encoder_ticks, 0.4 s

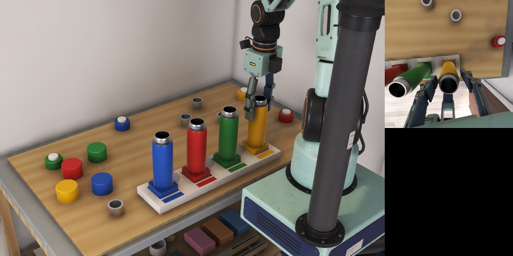R joints 49 19 27 123 -13 41 -23, 386 -166 169, 0 0 -100, 17 -99 0, 68. Torso joints 389. Base. Camera -491 762 864, 67 -53 -52, -61 -79 1
2600,2270,2352,3443,1898,2509,1787,68,389,0,0,2048

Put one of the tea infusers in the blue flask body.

2602,2277,2354,3445,1890,2501,1794,68,402,0,0,2048
